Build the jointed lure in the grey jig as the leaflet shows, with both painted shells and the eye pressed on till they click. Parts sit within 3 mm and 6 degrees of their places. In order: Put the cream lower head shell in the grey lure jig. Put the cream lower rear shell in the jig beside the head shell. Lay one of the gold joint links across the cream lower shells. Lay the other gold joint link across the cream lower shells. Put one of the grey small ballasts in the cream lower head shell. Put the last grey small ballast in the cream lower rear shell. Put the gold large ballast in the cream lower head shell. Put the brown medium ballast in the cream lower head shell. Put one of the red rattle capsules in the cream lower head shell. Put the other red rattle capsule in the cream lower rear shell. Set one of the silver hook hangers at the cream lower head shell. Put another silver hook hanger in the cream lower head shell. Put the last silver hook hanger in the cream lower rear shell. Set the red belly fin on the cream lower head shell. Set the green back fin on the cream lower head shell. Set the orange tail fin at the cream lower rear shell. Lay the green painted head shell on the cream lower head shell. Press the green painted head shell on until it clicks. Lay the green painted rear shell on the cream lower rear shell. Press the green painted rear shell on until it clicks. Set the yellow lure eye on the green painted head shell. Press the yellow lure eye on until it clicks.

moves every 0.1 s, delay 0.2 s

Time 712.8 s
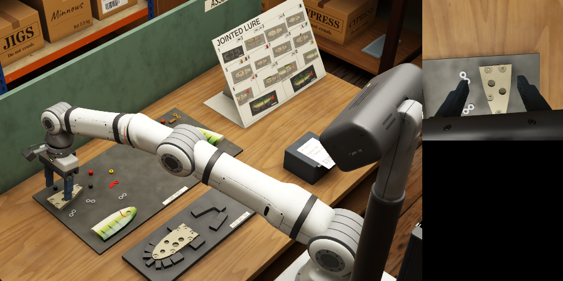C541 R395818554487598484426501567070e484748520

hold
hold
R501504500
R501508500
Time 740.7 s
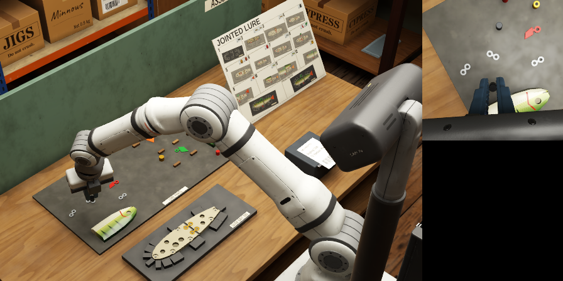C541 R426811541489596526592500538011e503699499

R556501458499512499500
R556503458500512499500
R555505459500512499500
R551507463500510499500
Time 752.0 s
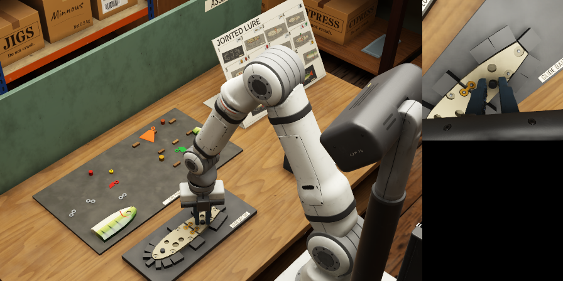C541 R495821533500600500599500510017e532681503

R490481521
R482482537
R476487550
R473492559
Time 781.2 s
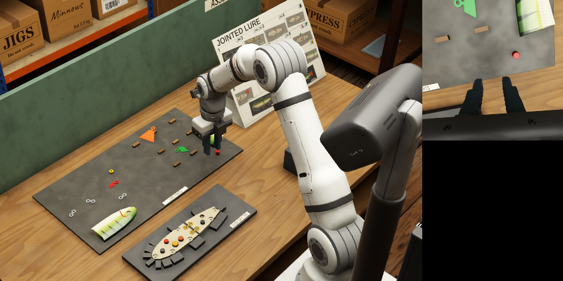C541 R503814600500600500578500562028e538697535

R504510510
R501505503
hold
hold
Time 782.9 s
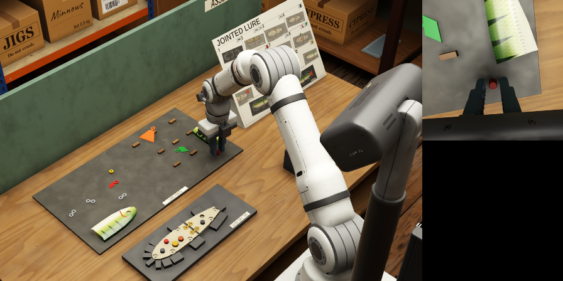C541 R505825606500600500578500562012e536705543

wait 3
R500493500
R500485498
R499476491
R497472481
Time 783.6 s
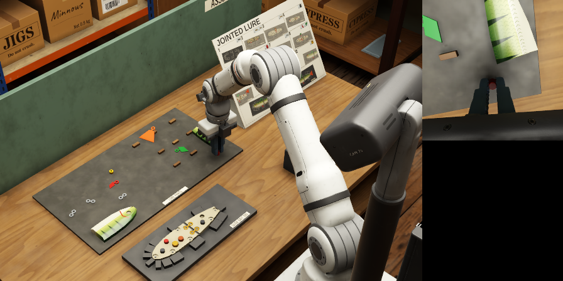C541 R505824607500600500578500562011e537704542

R494474463500501500500
R491480447
R490488437500501500500
R489494434
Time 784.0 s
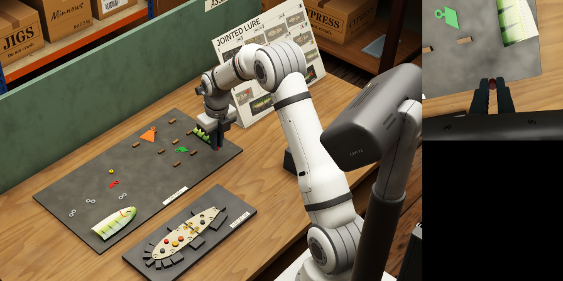C541 R503814596500600500579500562011e538693530

R489498433499501500500
R489500433499502500500
R489502434
R490504437
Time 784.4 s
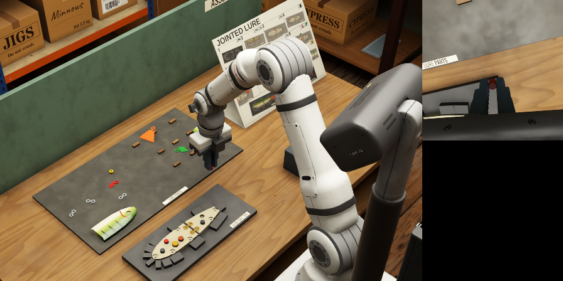C541 R499811569500600500580500560011e538684515

R491506445
R493508456500501500500
R495510472
R497510484
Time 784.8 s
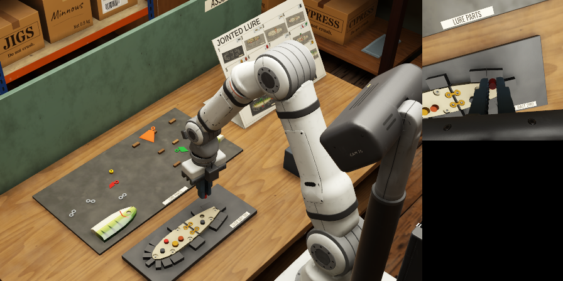C541 R495813544500600501580500560011e536680504

hold
R499502498
R500500500
hold
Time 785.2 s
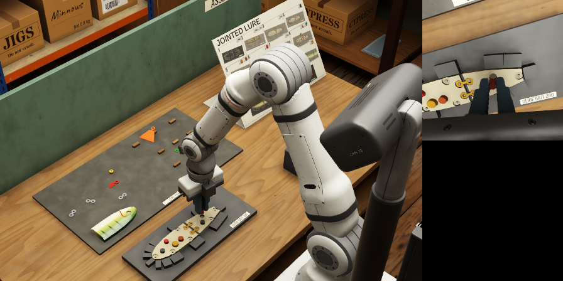C541 R494816538500600501581500559011e535680504

hold
R500505501
R501509501
R501509501
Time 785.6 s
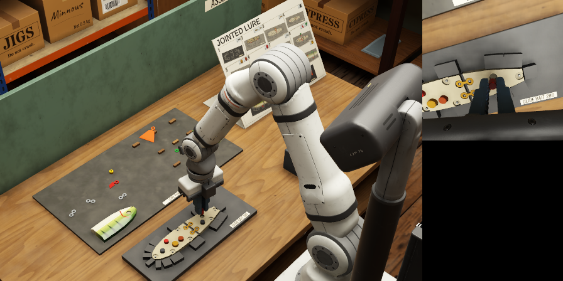C541 R494817538500600500581500559011e534681504

R500506500
R500505500
R500505500
R500504500
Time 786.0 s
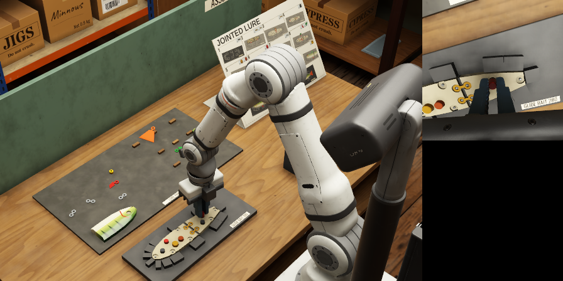C541 R494820539500600500581500559011e532682506

R500503500
hold
hold
R500500500
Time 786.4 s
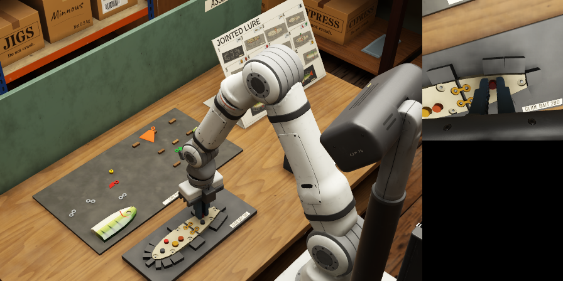C541 R494821539500600500581500559011e531683507

hold
R500500500500500500506
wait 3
R500499500
R499492500
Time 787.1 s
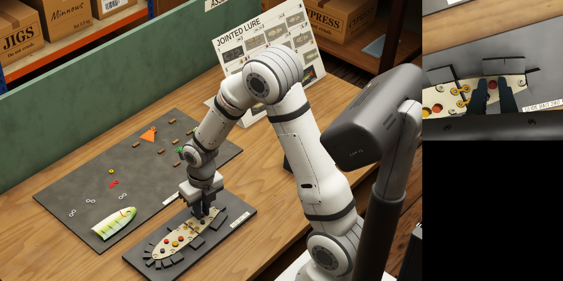C541 R494821539500600500581500559017e531683507

R496485501500498500512
R483480506500488500500
R468480511500476500500
R457485515499464500500
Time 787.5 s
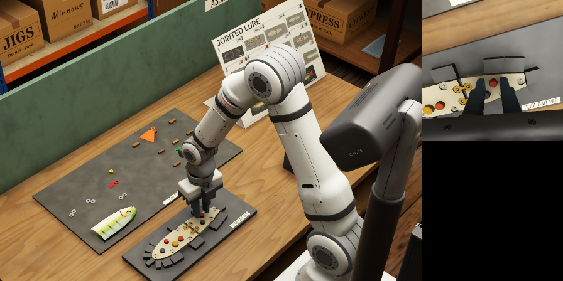C541 R493817539500600500579500561029e533681505

R454491516499456500500
R453495516500452500500
R452498516500451500500
R452499516500451501500
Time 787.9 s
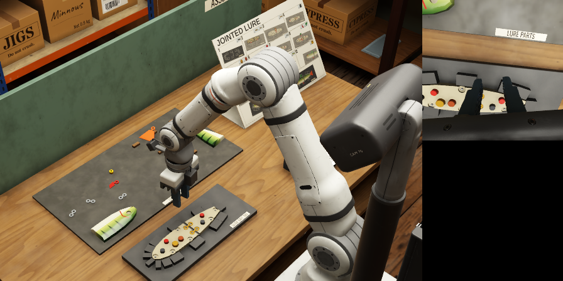C541 R476812545500600500537500593029e525686507

R452501517499451501500
R453502516500451501500
R453505516500452500500
R455510515500460500500
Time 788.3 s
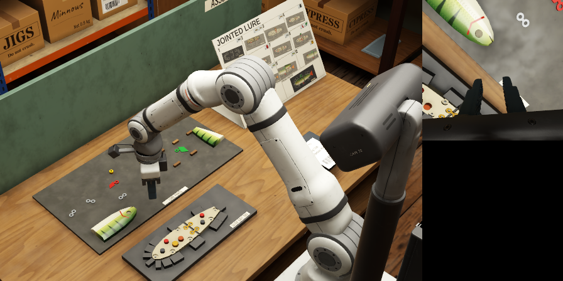C541 R456812552500600500468501595029e514695511

R458515515500470501500
R471516510500484501500
R485514505
R496508502
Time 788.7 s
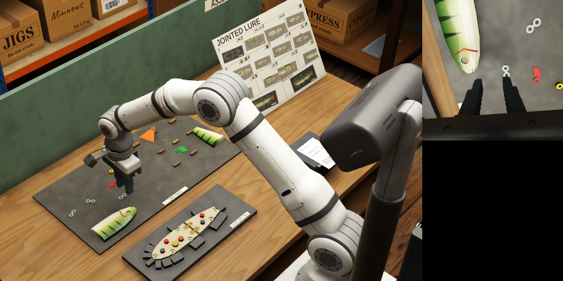C541 R438817558501600500425500567029e503708516

R499503501
hold
hold
R501507499
